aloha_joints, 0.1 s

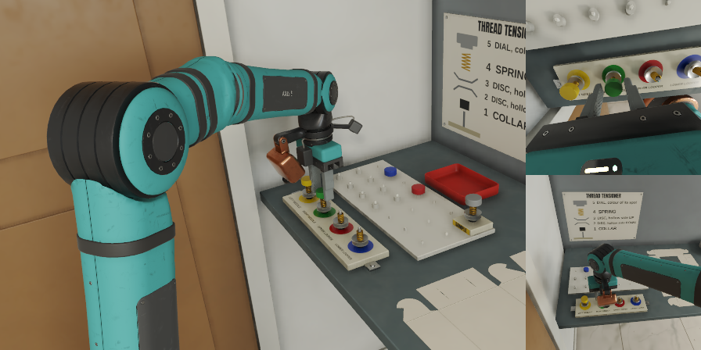R joints -45 9 99 0 72 -143, 543 476 68, 0 0 -100, 13 -99 0, 38. Camera 163 -444 600, 24 87 -43, 94 -32 -14
[-0.779, 0.157, 1.727, 0.000, 1.250, -2.492, 0.35]

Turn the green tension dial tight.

[-0.778, 0.158, 1.727, 0.001, 1.251, -2.772, 0.22]
